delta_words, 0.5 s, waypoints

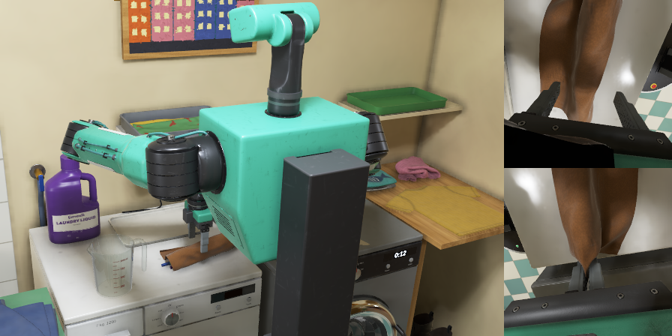R 0 930 1703, -7 100 -2, -48 -1 88, 5. L -123 915 1634, 0 100 2, 47 1 -88, 85. Base. Camera 991, 2 38 93, 100 -5 0

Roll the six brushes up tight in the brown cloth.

R left 1 up 14 near 2 tipnear 1 tipleft 2 open 1
